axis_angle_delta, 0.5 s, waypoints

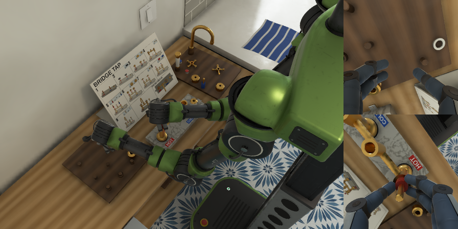R 472 116 143, 0 -14 -99, -83 56 -7, 14, tips 0 -17 145, 12 15 147, -12 14 146. L 619 311 79, 5 -3 -100, 89 -44 6, 41, tips 0 30 146, 12 -29 146, -12 -29 147. Base. Camera -10 644 1262, 35 -44 -83, -78 -62 0

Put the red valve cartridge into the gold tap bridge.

right position: 0.0 0.0 4.3; gripper: 3.5; thumb: 0.0 -1.0 0.0; index: 0.0 1.1 0.0; middle: 0.0 1.1 0.0
left position: 7.6 0.1 -1.5; rotation: -0.88 0.45 -0.13 0.3; gripper: 4.1; thumb: 0.0 0.0 0.0; index: 0.0 0.1 0.0; middle: 0.0 0.0 0.0
base: 0.0 -0.1 0.0
